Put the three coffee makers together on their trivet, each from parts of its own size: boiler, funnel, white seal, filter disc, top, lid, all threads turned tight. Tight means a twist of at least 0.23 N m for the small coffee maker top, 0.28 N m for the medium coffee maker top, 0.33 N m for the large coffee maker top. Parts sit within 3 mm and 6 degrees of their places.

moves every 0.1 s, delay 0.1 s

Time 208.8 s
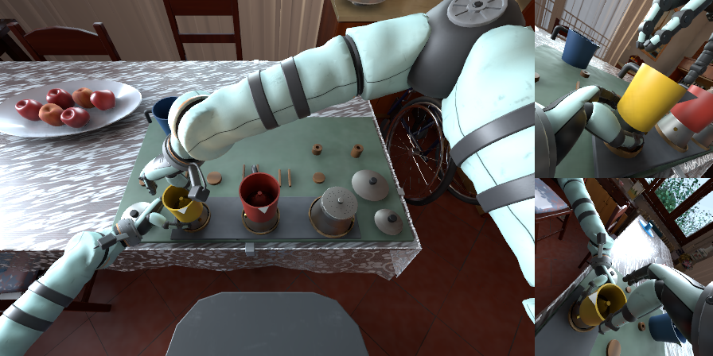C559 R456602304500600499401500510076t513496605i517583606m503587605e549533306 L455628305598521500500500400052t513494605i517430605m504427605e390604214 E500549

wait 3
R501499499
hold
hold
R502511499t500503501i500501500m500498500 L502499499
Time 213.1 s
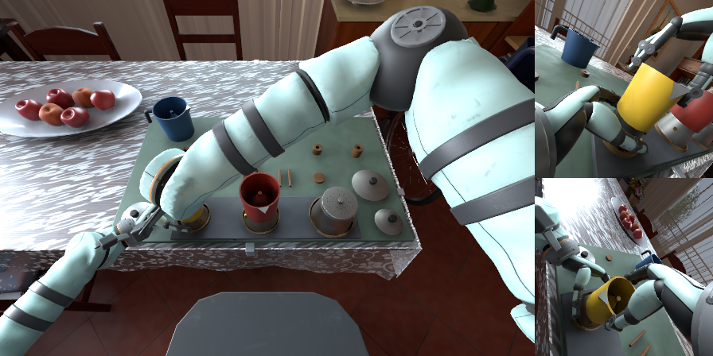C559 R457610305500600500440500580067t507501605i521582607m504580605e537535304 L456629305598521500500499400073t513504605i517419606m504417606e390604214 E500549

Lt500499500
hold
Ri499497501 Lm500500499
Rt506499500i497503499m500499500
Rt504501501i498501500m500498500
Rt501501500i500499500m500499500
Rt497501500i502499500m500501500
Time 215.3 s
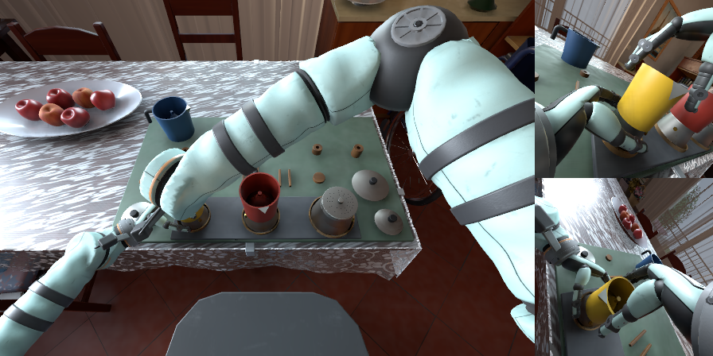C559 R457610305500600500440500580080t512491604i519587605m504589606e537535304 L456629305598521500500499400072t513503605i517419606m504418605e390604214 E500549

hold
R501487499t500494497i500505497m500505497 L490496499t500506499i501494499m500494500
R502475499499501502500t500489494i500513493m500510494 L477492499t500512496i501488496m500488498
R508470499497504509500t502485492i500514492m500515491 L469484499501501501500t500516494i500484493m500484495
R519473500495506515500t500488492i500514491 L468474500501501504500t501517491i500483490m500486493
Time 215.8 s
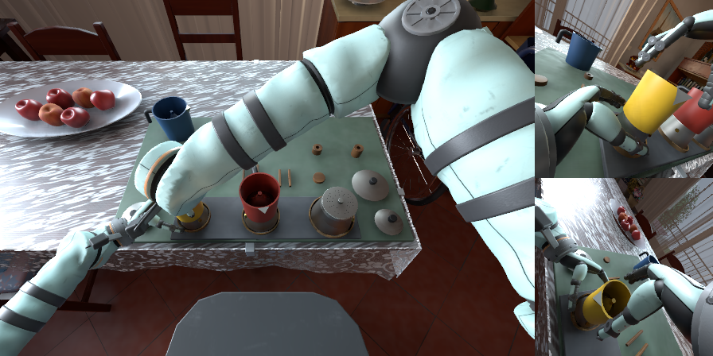C559 R457604304499600499440500580080t512486601i518591603m504593603e539532303 L450627304598521500500499400081t513508604i518413605m504413605e389602212 E500549

R536481500494507517500t499493495i500507494m500508495 L480461505502502507500t499515490i500486490m500488492e471466507
R552490500494507517500t499497497i500506495 L494452511503503511500t498509493i500490492m500489492
R559496500494507517500t500498499i500504496 L500458523503504515500t500505496
R559499500494507517500i500503497e580524491 L500470535504505517500t501499501i500502502m500500501
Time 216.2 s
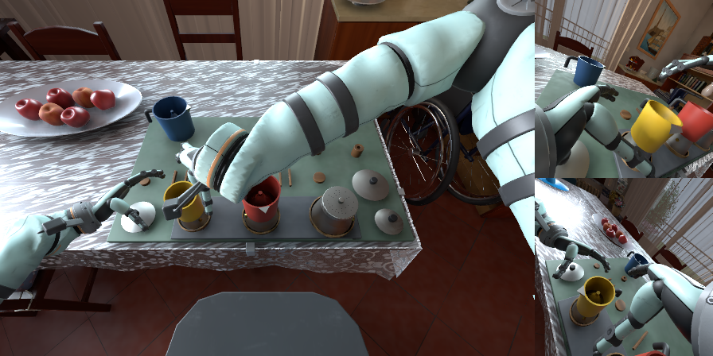C559 R468596305477597494448494585080t512475594i518602597m504605596e563533307 L441615306596529499498502400081t513526594i518396595m504398597e377587216 E500549

R558501500494507517500e580525480 L498482542505506519500t501498501i500501501m500502502
R558501499493507517500e580526467 L496491545505506520500t500491505i500506504m500505503
R559501499493507517500e577520455 L495494546505505521500t500498501i500500501m500501500
R559501499494507516500 L496495545505504521500t500493504i500505503m500504501
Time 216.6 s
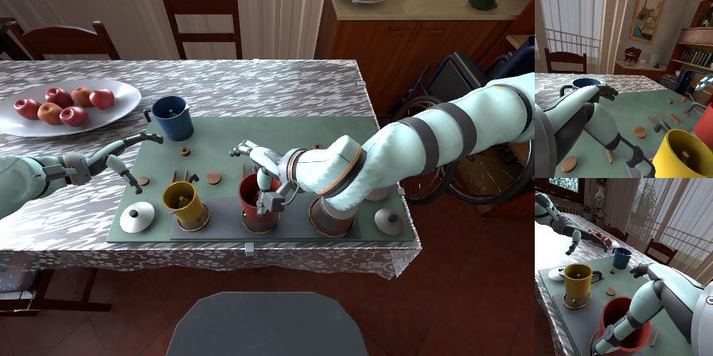C559 R495595304449585489462489592080t513473594i518605594m504606595e598543298 L439605324582557493487506401081t513525594i518396594m504396596e370572238 E500549

R555501498494507516500e563517438 L497496542505504520500t500503498i500500501m500499500
R552502498495506515500e553521432 L497497541504505519500t500498501i500504502m500502501
R554502499495506516500e543511429 L497498542504505520500t500503498i500498499m500499500
R556502500495507517500 L498498544505505521500t500502499
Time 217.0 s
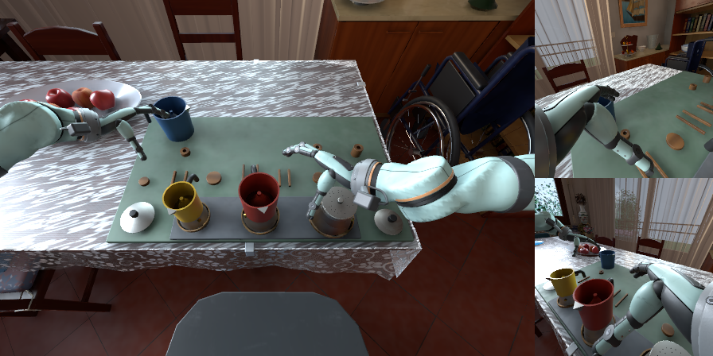C559 R515596304431572489473489596080t513473594i518605594m504606595e625551272 L437604342564576492479508403081t513522596i518398596m504397597e374568258 E500549

R553502499495507516500 L499498542505505520500
R547502498495505514500 L499498537504504518500
R544504498495505513500 L499499534504504517500
R545513498495506514500 L499501537504505518500
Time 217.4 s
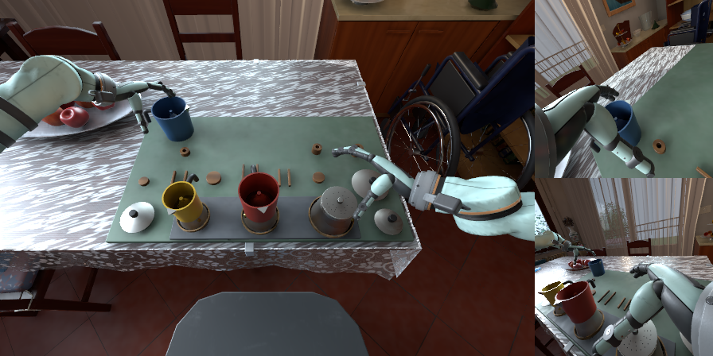C559 R539596304414551492486492599080t513473594i518605594m504606595e636551244 L434604363536593493468506405081t513524595i518397595m504397597e383566275 E500549

R546523499495506515500 L499503537505505520500
R536537499496506513500e495543470 L502503523505505519500
R521548499497505510500 L503502508504504516500
R508548498497504508500 L502501500502502510500
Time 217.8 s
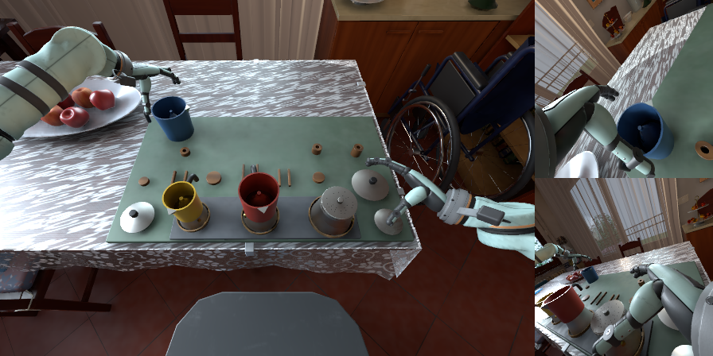C559 R557605304405532496495497600080t513473594i518605594m504606595e636564226 L433605377510600498460502408081t513525595i518397595m504397597e394564288 E500549

R501540498497503506500 L500500498501501505500
R499525498498502503500
R499510499
R500502499
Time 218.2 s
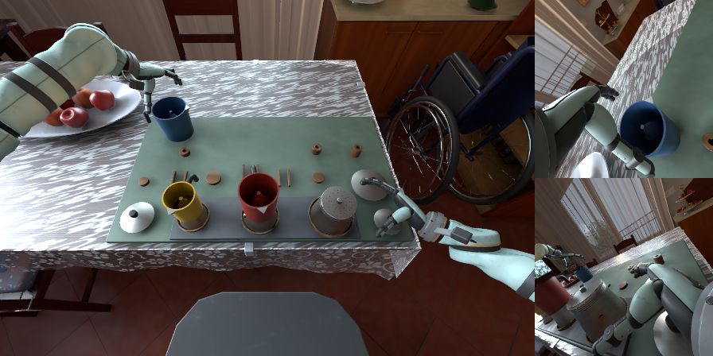C559 R559623304403522499499500600080t513473594i518605594m504606595e631580224 L433605378500600500458500409081t513525595i518397595m504397597e395563289 E500549

hold
hold
hold
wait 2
R498498500 L499499499
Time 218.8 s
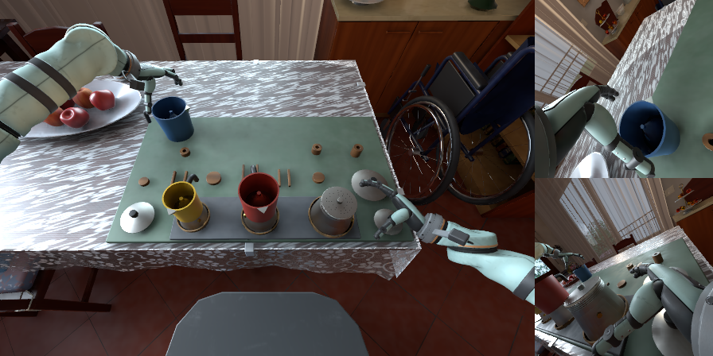C559 R559624304403523500500500600080t513473594i518605594m504606595e631580224 L433605378500600500458500409081t513525595i518397595m504397597e395564289 E500549

hold
hold
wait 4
L500506498t500496503i500504503m500503503
L500515498t500496502i500504502m500501500
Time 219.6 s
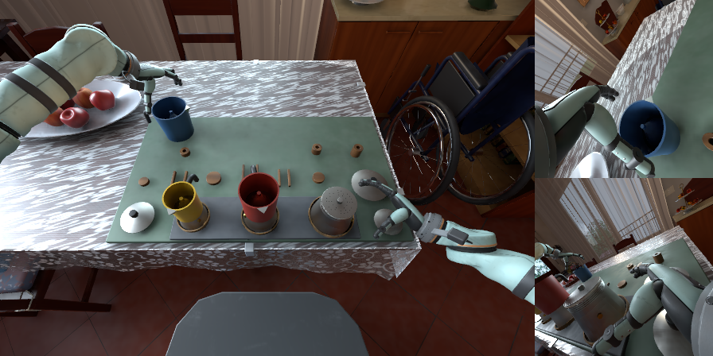C559 R559623304403523500500500600080t513473594i518605594m504606595e631581224 L433606378500600500458500409081t513525595i518397595m504397597e395564289 E500549

L499520499t500498501i500503502m500502501
L499521499t500499500i500503501
L499515499t500494503i500506503m500504502
L500506499t500501499i500500501m500501501
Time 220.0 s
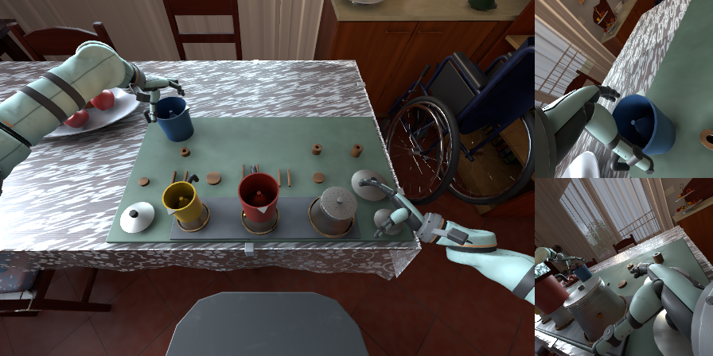C559 R559623304403523500500500600080t513473594i518605594m504606595e631581224 L433614377500600500458499409081t513521597i518401598m504399598e396568288 E500549

Lt500499500i500499500
Lt500494503i500504501m500502501
Lt500500501i500504502m500502502
Lt500495503i500508505m500507505
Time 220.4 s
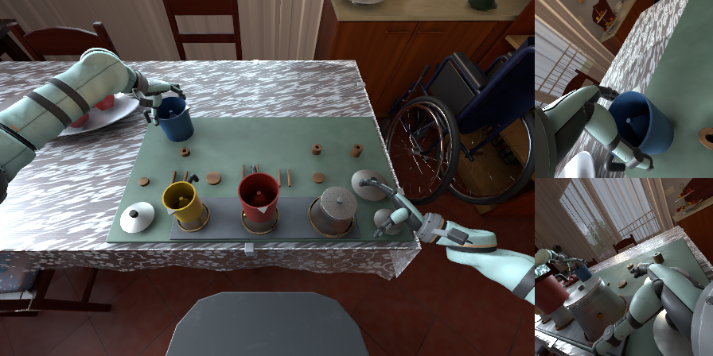C559 R559623304403523500500500600080t513473594i518605594m504606595e631581224 L433616377500600500458500409081t513519597i518402599m504400599e396569288 E500549

Lt500504499i500508505m500511506
Lt500502499i500501500m500506502
Lt501495502i500505501m500499498
Lt501485505i500507502m500498498
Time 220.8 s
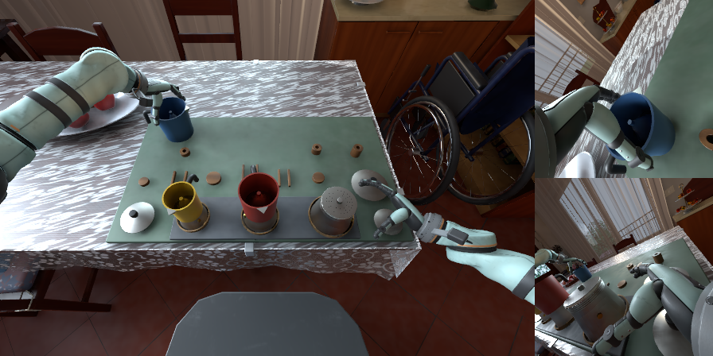C559 R559623304403523500500500600080t513473594i518605594m504606595e631581224 L433616378500600500458500409081t512520598i518406602m504410605e396569288 E500549

Lt501480506i500511503m500501499
Lt501483505i499512503
Li499512503
Lt501487503i499511502
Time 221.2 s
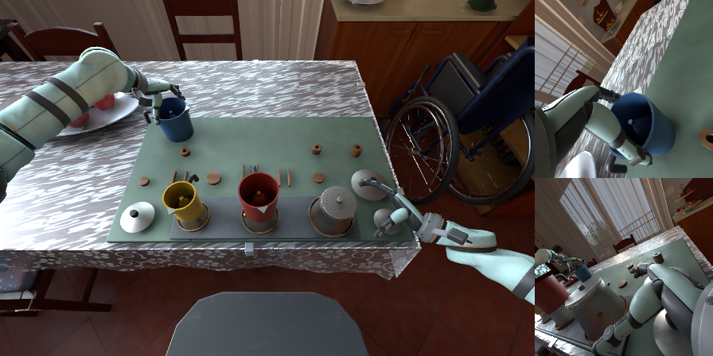C559 R559623305403523500500500600080t513473594i518605594m504606595e631581225 L433615378500600500458500409081t512516600i518405602m504409602e396569289 E500549

Lt500485504i499512503
hold
hold
Lt499487503m500503501
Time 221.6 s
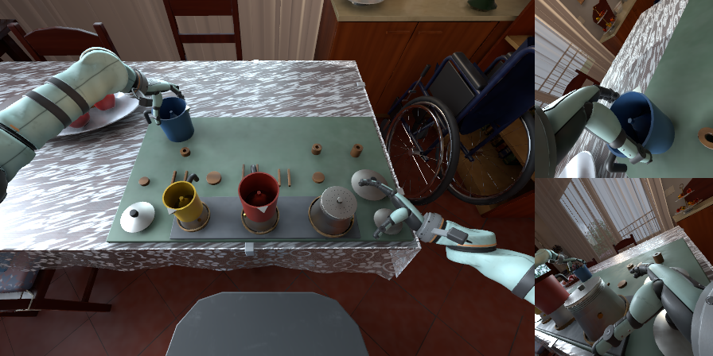C559 R559623305403523500500500600080t513473594i518605594m504606595e631581225 L433616378500600500458500409081t513514601i518408602m504409602e396569289 E500549

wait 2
R491501499 L500495500t499481504i500515504m500505501
R481503500 L500487500t499480504m500506501
R476503500 L501475499t499479504i500516504
R475503499 L503464496501499499500t500478504i499517504m500507501
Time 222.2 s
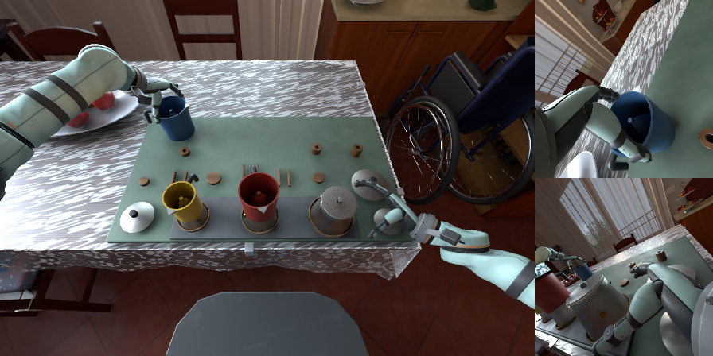C559 R555624304403523500500501600080t513473594i518605594m504606595e630583225 L433614377499600499458499409081t513513602i518408602m503409603e396568289 E500549

R475504498 L508455492t500477504i499518504
R477504499t500503501i500497502m500496502 L514450489500499499500t500476503m500508501
R484502499t500505503i500495504m500494504 L521452484500498499500
R492500499i500495504 L527457480500498499500
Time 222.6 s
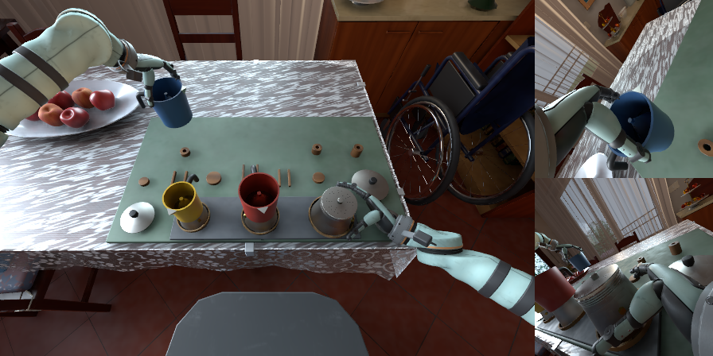C559 R545626304403523500500500600080t513473594i518605594m504606595e627589228 L435599376500600500459501409081t512513602i518408602m503409603e393559288 E500549

Rt500507505i500495504m500495504 L533464475500498499500t500478503i499520505m501510502
R500499499t500502502i500494503m500495503 L539471472
Ri500495503 L541478470500499499500
Rt500501500 L543484469500498499500
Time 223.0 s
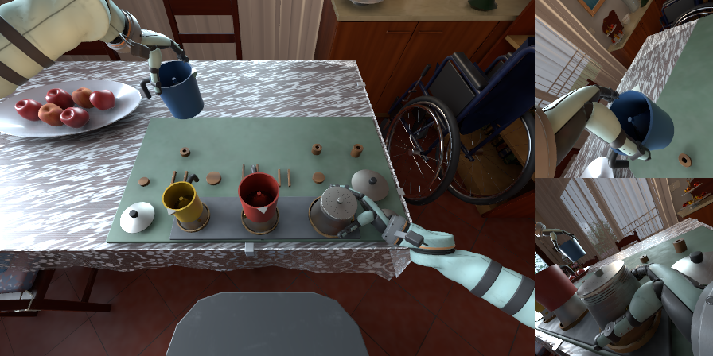C559 R542627304403523500500500600080t513480598i518598599m504598600e626591228 L450580365501600501462502407081t513511603i518406601m504407602e392551289 E500549

Rt500503502 L545489469
Rt500505502i500496501m500497501 L545493468500499499500t500479503i499522505
Rt500501500i501500500m500500501 L545496467500499498500
Rt500503501i500498501m500499501 L544497467500498498500
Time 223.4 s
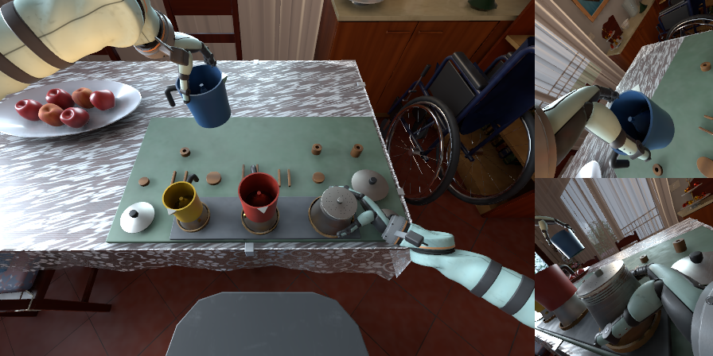C559 R542627305403523500500500600080t513482600i517594601m504596601e626591228 L470576352502600502465503406081t513511603i518406601m504407603e397547292 E500549

Rt500499500i500502499m500501500 L544498468
L545498468500499499500
L544498468500499499500t499480503
L544498468500498499500
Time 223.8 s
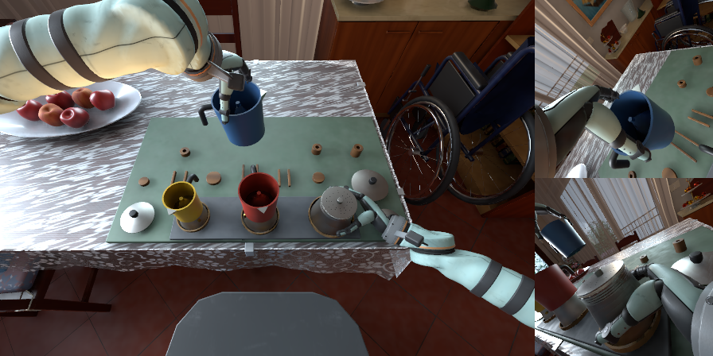C559 R542627305403523500500500600080t513483600i518595601m504596602e626590228 L490576338504600503467504406081t513512603i518407601m504408603e407544299 E500549

L544498467
L544497467500499499500
L544497467500498499500
L543498468500498499500
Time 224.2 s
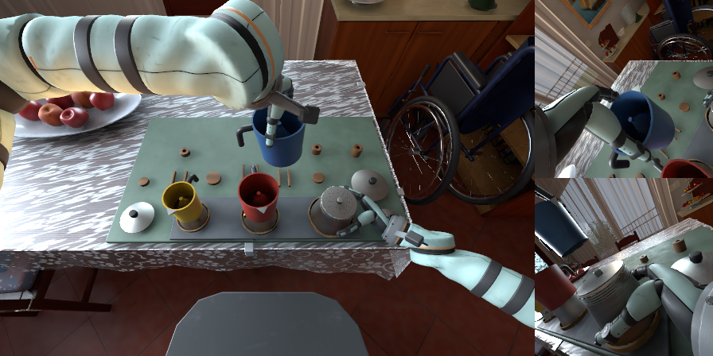C559 R542627305403523500500500600080t513483600i518595600m504596602e626590228 L509575324505600503470505405081t513512602i518407601m504408603e425538306 E500549

L543499468
L542502468500499498500e550492499
L538510471501498498500e548501497
L532520475
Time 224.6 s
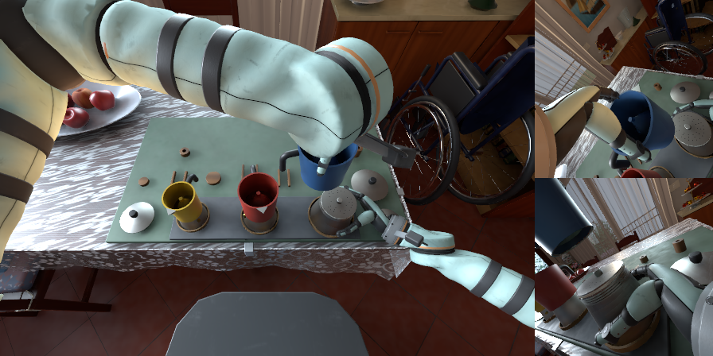C559 R542627305403523500500500600080t513483600i518595600m504596602e625591228 L529576310506600504472505404081t513512602i518407601m504408603e447531307 E500549

L521524484500499499500
L509524492t499481503i499522505m500511502
L501516496500500499500
L499506498
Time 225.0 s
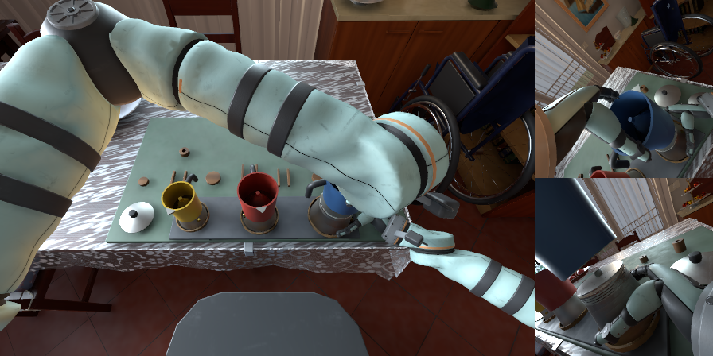C559 R541627305403523500500500600080t513483600i518595600m504596602e625590229 L539587303506600504475506403081t513512602i518407601m504408603e460535306 E500549

L499501499
hold
hold
hold
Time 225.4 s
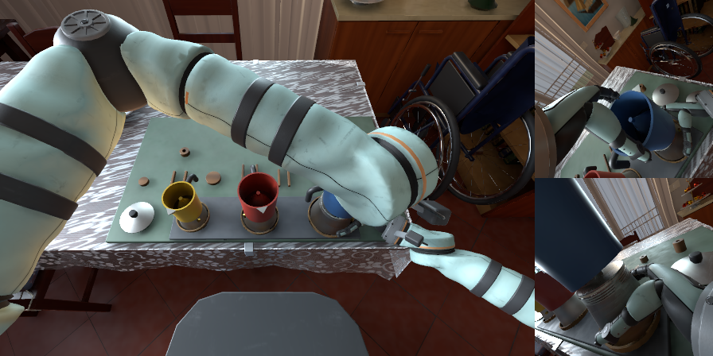C559 R542627305403523500500500600080t513483600i518595600m504596602e625590228 L539589303507600504474506404081t513512602i518407602m504408603e461537306 E500549

hold
hold
L498498499t499481502
hold
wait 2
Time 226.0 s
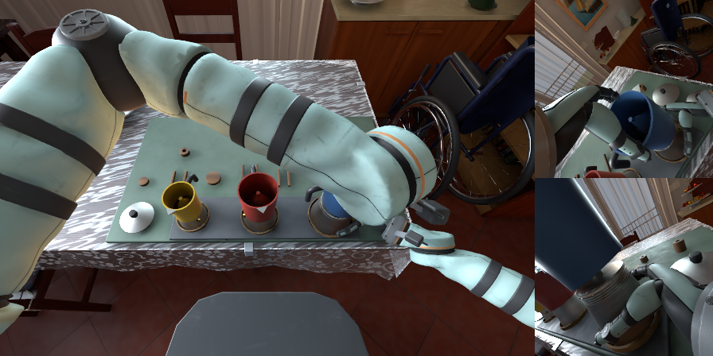C559 R542627305403523500500500600080t513483600i518595600m504596602e625590228 L539589303507600504474506404081t513512603i518407602m504408603e461537306 E500549

Lt499483502i498523504m500512501
hold
hold
L498499499499500503500
L498501498499500506500
